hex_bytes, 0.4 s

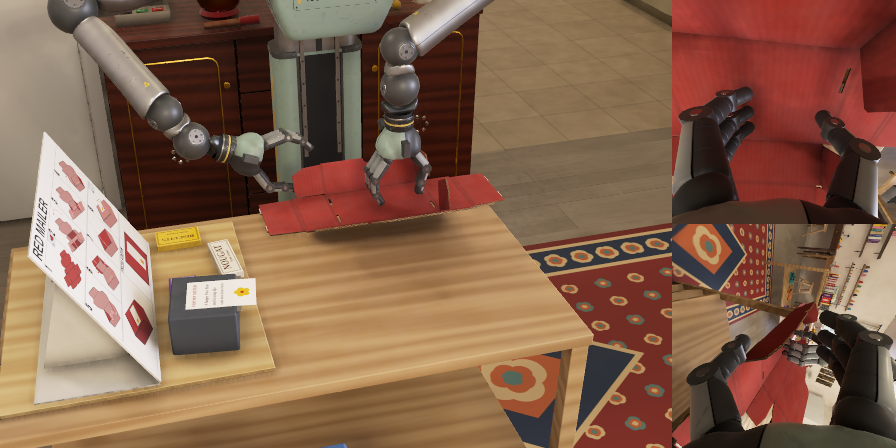R -105 876 1726, 90 37 22, 31 -91 28, 79, tips 0 -49 145, 23 48 147, 0 47 146, -23 48 146. L 109 904 1658, -1 100 0, 97 1 26, 72, tips 0 47 145, 23 -43 147, 0 -43 147, -23 -44 147. Base. Camera 934, -1 51 86, 100 2 0

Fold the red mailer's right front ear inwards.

7EB8068837EF8017EB5D48008008008008008008008008008008008008087F78BD8008008006DA8007E380B8008008008008008008007EF7FA800800800
